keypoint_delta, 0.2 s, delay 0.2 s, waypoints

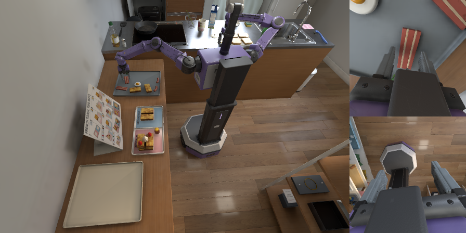R 457 766 1403, 0 100 0, 97 0 25, 94. L -425 1007 1187, 0 100 -1, -96 -1 -27, 51. Base. Camera 1044, 2 80 60, 100 -2 0

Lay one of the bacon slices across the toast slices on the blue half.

R500500500 L500502500 B500500500
